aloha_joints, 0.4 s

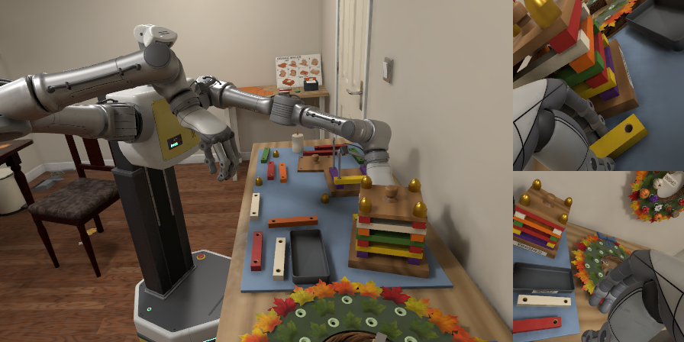R joints 97 95 -75 114 -95 75 -126, 543 -339 260, 0 0 -100, 98 -17 0, 30, tips 15 27 134, 25 74 136, 7 73 136, -11 75 132. L joints 83 11 -56 33 90 -60 -33, 832 -38 27, 0 0 -100, -45 89 0, 22, tips 15 -29 134, 25 -68 136, 6 -67 136, -11 -66 132. Torso joints 648. Base. Camera 954 -881 558, -46 78 -42, 88 47 -8
[1.442, 0.196, -0.972, 0.572, 1.563, -1.046, -0.584, 0.21, 0.015, -0.029, 0.134, 0.025, -0.068, 0.136, 0.006, -0.067, 0.136, -0.011, -0.066, 0.132, 1.688, 1.654, -1.301, 1.997, -1.663, 1.309, -2.199, 0.29, 0.015, 0.027, 0.134, 0.025, 0.074, 0.136, 0.007, 0.073, 0.136, -0.011, 0.075, 0.132, 0.648, 0.000, 0.000, 0.000]

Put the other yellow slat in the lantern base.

[1.464, 0.232, -1.017, 0.627, 1.603, -1.050, -0.543, 0.04, 0.017, -0.053, 0.127, 0.023, -0.055, 0.132, 0.007, -0.061, 0.133, -0.011, -0.063, 0.131, 1.690, 1.653, -1.299, 1.996, -1.661, 1.312, -2.200, 0.29, 0.015, 0.028, 0.134, 0.025, 0.073, 0.135, 0.007, 0.073, 0.136, -0.011, 0.075, 0.132, 0.647, 0.000, 0.000, -0.001]
